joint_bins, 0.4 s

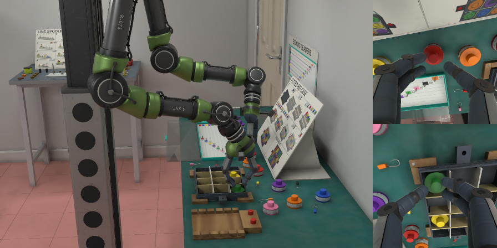R joints -16 -22 99 -15 -41 -156, 357 -159 54, -3 0 -100, -100 0 3, 20, tips 0 -19 145, 12 18 147, -12 18 146. L joints 0 2 79 38 -93 73, 443 152 68, 0 0 -100, -26 -96 0, 28, tips 0 23 146, 12 -22 147, -12 -22 147. Torso joints 814. Base. Camera 173 -1568 721, 2 95 -32, 100 -3 -3

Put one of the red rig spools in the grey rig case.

147 165 103 133 119 120 57 128 126 128 128 130 128 128 130 128 129 133 107 128 141 117 40 128 125 128 128 132 128 128 132 128 128 128 128 128
